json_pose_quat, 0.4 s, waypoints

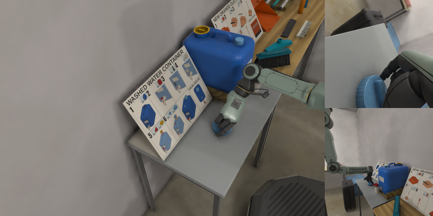R 461 174 24, 37 19 -91, -45 89 0, 58, tips 20 4 149, 20 109 150, 8 52 90, -13 48 80. Camera -21 787 935, 59 -38 -71, -62 -77 -10
{"arm": {"position": [0.461, 0.174, 0.024], "rotation": [0.208, -0.227, 0.950, 0.048], "gripper": 0.058, "thumb": [0.020, 0.004, 0.149], "index": [0.020, 0.109, 0.150], "middle": [0.008, 0.052, 0.090], "ring": [-0.013, 0.048, 0.080]}}

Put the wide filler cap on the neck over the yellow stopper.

{"arm": {"position": [0.461, 0.174, 0.028], "rotation": [0.211, -0.226, 0.950, 0.051], "gripper": 0.038, "thumb": [0.020, 0.015, 0.149], "index": [0.020, 0.100, 0.150], "middle": [0.008, 0.052, 0.087], "ring": [-0.013, 0.048, 0.077]}}
